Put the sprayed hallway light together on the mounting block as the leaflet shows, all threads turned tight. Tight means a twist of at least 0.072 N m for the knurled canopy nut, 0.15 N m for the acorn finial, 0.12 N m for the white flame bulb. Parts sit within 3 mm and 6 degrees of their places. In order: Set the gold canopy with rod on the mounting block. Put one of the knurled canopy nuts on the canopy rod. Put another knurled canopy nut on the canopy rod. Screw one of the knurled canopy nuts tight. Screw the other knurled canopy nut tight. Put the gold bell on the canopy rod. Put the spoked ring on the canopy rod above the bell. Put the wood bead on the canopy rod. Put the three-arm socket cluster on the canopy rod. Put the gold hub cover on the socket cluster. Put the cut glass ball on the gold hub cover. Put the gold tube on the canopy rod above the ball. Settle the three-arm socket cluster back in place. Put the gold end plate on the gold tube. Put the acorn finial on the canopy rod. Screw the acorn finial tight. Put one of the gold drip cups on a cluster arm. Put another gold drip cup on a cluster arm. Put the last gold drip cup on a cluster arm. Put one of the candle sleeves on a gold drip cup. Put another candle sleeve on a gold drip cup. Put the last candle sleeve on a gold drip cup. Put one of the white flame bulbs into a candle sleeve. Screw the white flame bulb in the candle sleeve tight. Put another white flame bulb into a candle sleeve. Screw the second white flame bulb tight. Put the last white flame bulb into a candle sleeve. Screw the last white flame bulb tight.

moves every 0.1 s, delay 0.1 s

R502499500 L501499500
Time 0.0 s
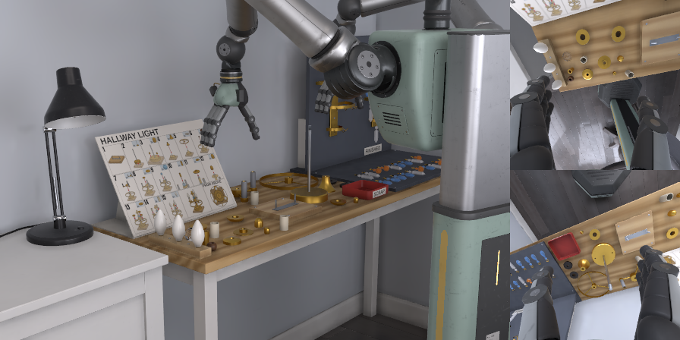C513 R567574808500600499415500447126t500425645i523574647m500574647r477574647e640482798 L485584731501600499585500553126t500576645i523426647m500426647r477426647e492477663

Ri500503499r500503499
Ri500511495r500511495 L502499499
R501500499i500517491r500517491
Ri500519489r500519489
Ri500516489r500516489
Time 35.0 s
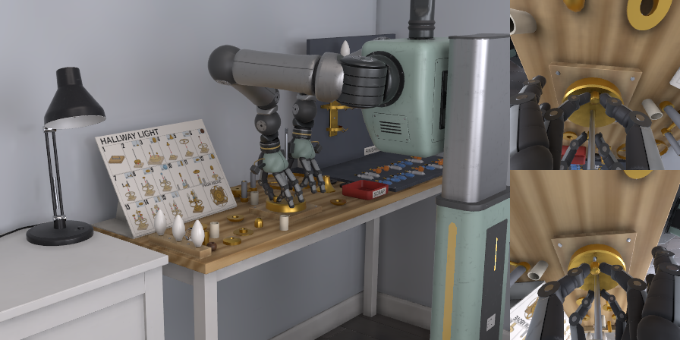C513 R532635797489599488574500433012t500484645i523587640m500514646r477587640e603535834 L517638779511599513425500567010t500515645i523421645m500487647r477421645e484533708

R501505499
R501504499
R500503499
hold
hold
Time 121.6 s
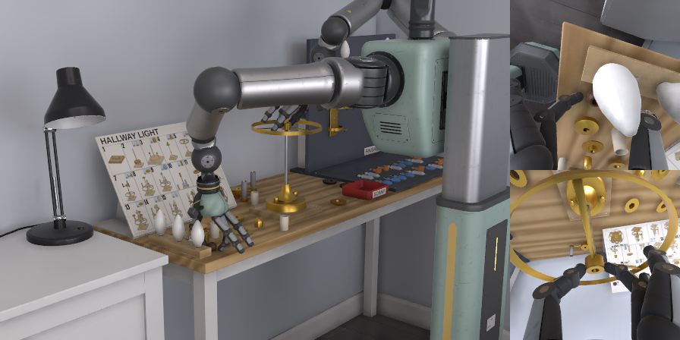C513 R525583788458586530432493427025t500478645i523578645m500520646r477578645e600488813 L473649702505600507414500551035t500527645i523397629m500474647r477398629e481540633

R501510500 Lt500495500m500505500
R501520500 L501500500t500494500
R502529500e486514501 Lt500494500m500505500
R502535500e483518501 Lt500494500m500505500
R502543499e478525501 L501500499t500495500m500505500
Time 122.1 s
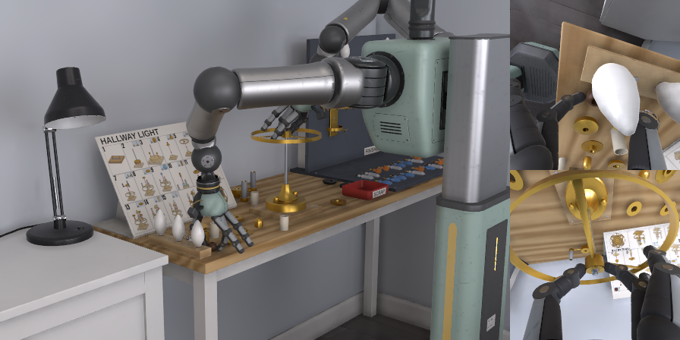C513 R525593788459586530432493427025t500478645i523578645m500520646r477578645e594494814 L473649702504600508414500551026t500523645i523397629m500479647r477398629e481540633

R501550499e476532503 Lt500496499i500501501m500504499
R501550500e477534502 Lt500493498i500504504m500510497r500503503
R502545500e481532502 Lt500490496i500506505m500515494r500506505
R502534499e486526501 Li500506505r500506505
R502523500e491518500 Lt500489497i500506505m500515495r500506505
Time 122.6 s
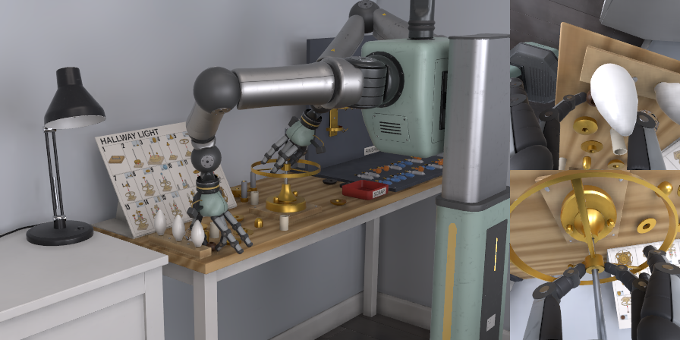C513 R525618788459586530432493427025t500478645i523578645m500520646r477578645e584510814 L473649702504600508414500551021t500520645i523402633m500481646r477401632e481540633

R502515500e495513501 Lt500490497i500506505r500506505
R502509500 Li500507505r500507505
R502504500 Lr500507504
Lr500507504
Li500504502r500507504
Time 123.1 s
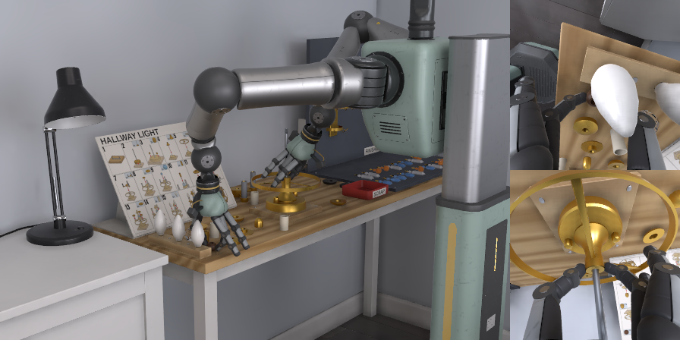C513 R525625788459586530432493427025t500478645i523578645m500520646r477578645e582514815 L473649702504600508414500551021t500520645i523411640m500482646r477411640e481540633

R501499499 Li500504503r500507504
Li500505503r500507504
hold
Li500500499
Li500500499
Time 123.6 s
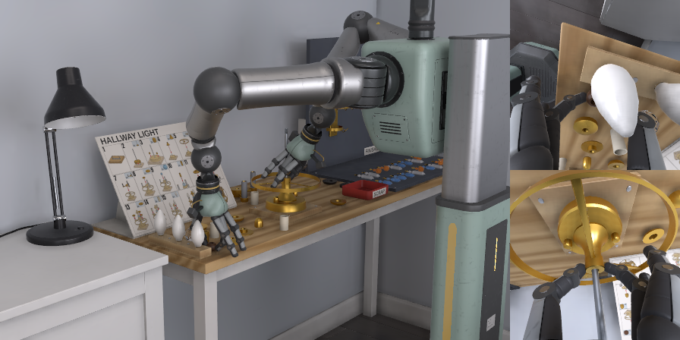C513 R525625787459586530432493427025t500478645i523578645m500520646r477578645e582514815 L473649702504600508414500551021t500520645i523416643m500482646r477420645e481540633

R501499501 Li500502501
R500499501500501500500 Li500505502
hold
hold
Li500502501
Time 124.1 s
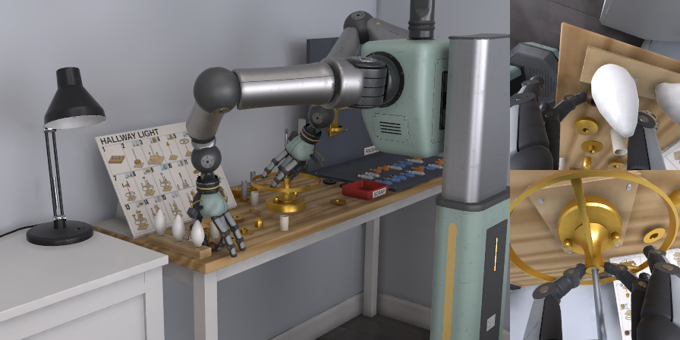C513 R525625788459586531431493428025t500478645i523578645m500520646r477578645e582514814 L473649702504600508414500551021t500520645i523421645m500482646r477421645e481540633

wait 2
R501498500t500505499m500493498 L503489500
Rt500501500m500499500 L505477501
Rt500499500m500501500 L512465504
R501496500 L520458507500501500500
R502488500t500499500m500501500 L527451511
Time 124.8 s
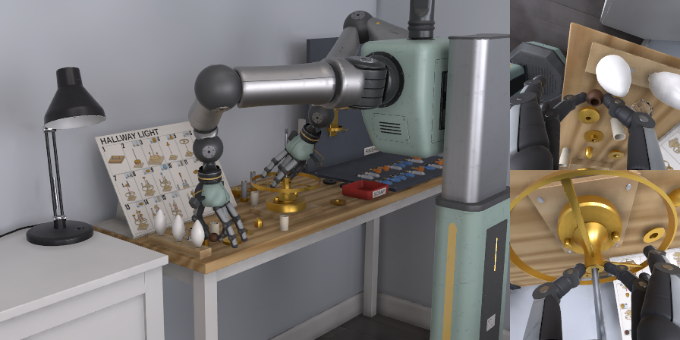C513 R525624788459586531431493428028t500476645i523578645m500521646r477578645e582514814 L476638702504600508414500551021t500520645i523422645m500481646r477421645e483537630

R503478499m500501500 L532446515500502500500e499480508
R507467495499497499500t500496500i500503499m500504500r500503499 L534447524500503499500e494473520
R513461492498494497500i500513493m500505500r500513493 L533451533e491466533
R525459496496487492500i500517491r500517491 L533455544500502500500e491456546
R536464505494480488500t500498500i500516490r500516490 L530463549499502500500e494457555
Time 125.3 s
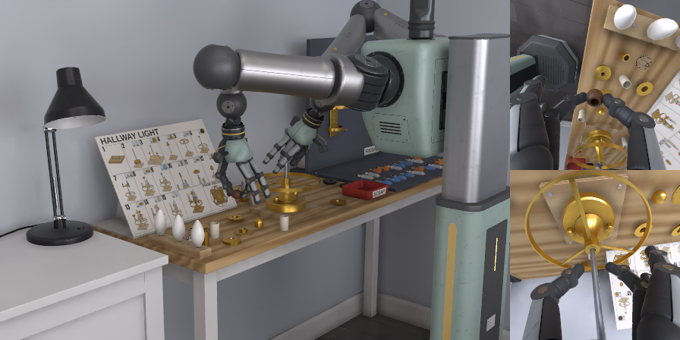C513 R528609785460588526436494423035t500473645i523585641m500525646r477585641e594501818 L492611715505600508416500554021t500520645i523422645m500481646r477421645e480521642

R542474524493478486500i500511492r500512491 L529468554499503499500e497466559
R544486542494478485500i500507494r500508493 L528471557500503499500e500474560
R542495551496479485500i500507494 L527474559e505477561
R539497553497481486500i500504496r500503497 L526475559501502500500e512473560
R538499552498482487500i500504497 L525476557501502500500e519471558
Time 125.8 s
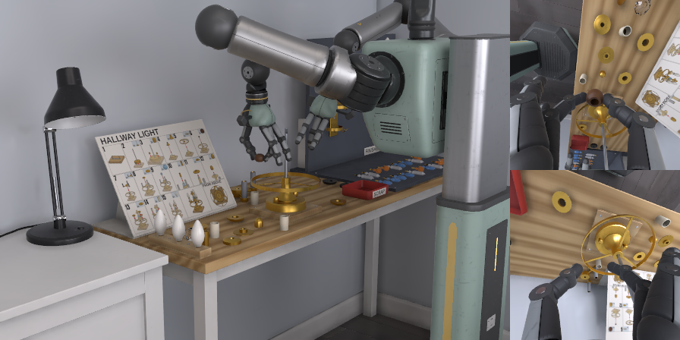C513 R550600802477597504470497405037t500472645i523600631m500527646r477601630e629501832 L507595745505600506418501557021t500520645i523422645m500481646r477421645e482504674

R537499552499482487500 L525474557501502500500e523475556
R533499546500484488500 L525475557501502499500e524483554
R528499539501487490500 L524476556500502499500
R520499528502490493500 L521479549501502500500
R514500519502493495500 L518482542501502500500
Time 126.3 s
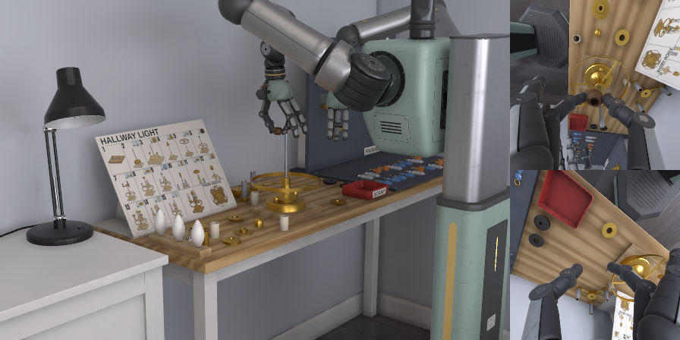C513 R566599825495600498496498400037t500472645i523603629m500527646r477602629e639502833 L519584773506600506420501560021t500520645i523422645m500481646r477421645e493495698

R507499508501497497500 L512489528
L507497515
L503500507
R499499498 L502500503
hold
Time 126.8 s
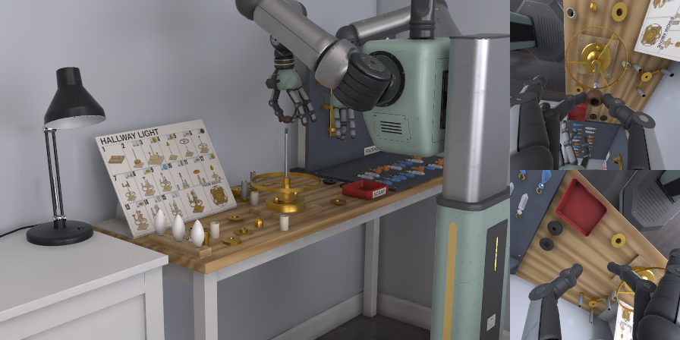C513 R570599831500600499502499400037t500472645i523603629m500527646r477602629e640502833 L525579788506600507421501562021t500520645i523422645m500481646r477421645e502494711

L501500499
hold
hold
hold
hold
hold
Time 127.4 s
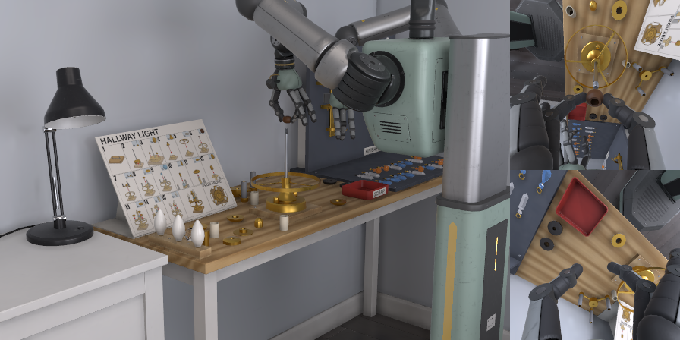C513 R570600831500600499502499400037t500472645i523603629m500527646r477602629e640502833 L525579788506600507421501562021t500520645i523422645m500481646r477421645e502494711

R499499498 L499499498
R499499497
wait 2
L500500498
hold
L499505498
L499510497
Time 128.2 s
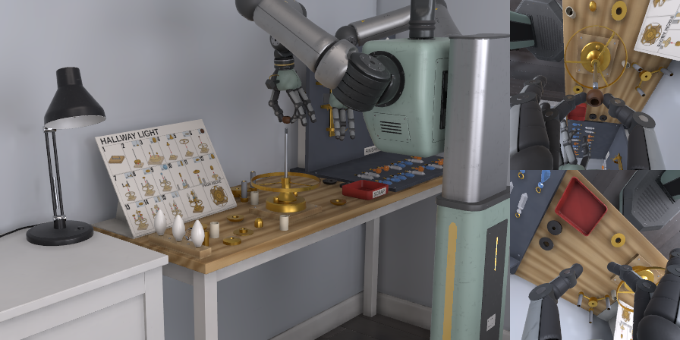C513 R570600831500600499502499400037t500472645i523603629m500527646r477602629e640502833 L525580788506600507421501562021t500520645i523422645m500481646r477421645e501495711

L499512497
L500509498
L500504499
hold
hold
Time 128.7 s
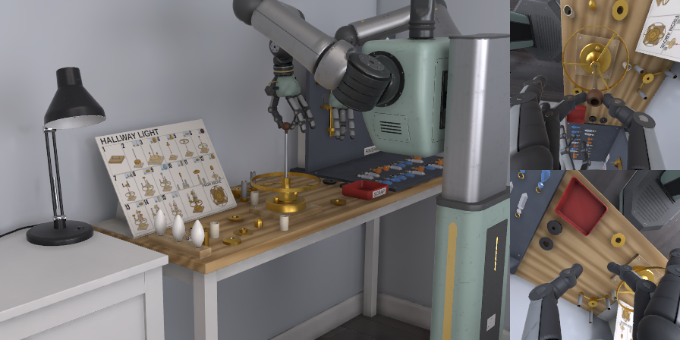C513 R570600831500600499502499400037t500472645i523603629m500527646r477602629e640502833 L524584788506600507421501562021t500520645i523422645m500481646r477421645e500497712

L500508498500500499500
L500517498502500497500
L499523497506500492500
L497523497511500487500
L497525496514499484500e464536464
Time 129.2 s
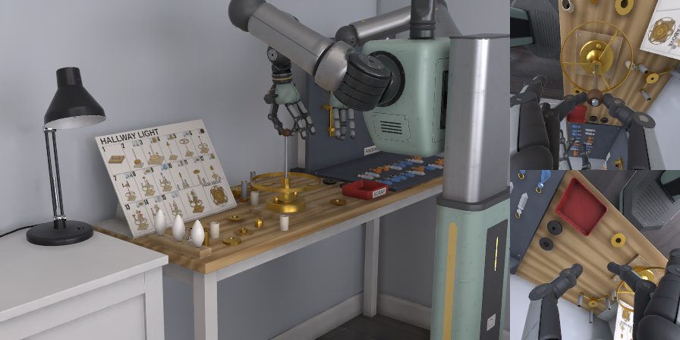C513 R570600831500600499502499400037t500472645i523603629m500527646r477602629e640502833 L524592788514598512421504562021t500520645i523422645m500481646r477421645e491506706

L497527496515499482500e466542460
L497528496514499484500t500491497m500516494e473543465
L498530497511499487500
L500533499506499493500
L500538499
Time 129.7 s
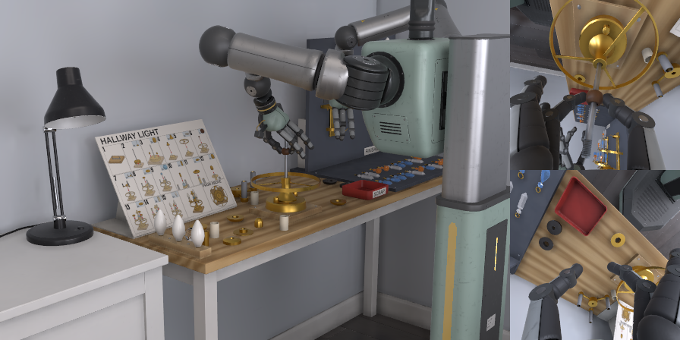C513 R570599830500600499502499400037t500472645i523603629m500527646r477602629e640502833 L524607787539586534422511562021t500519645i523422645m500481647r477421645e479526691

L500532499
L500523499
L500514499
L500510498
L500505498
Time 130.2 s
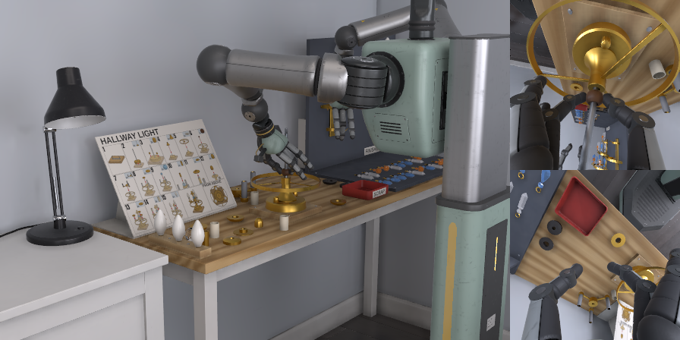C513 R570600831500600499502499400037t500472645i523603629m500527646r477602629e640502833 L524621787540585535422511562021t500519645i523422645m500481647r477421645e478533693

L500501499
hold
hold
Lt500496499m500508498
L500500498t500501500m500501500
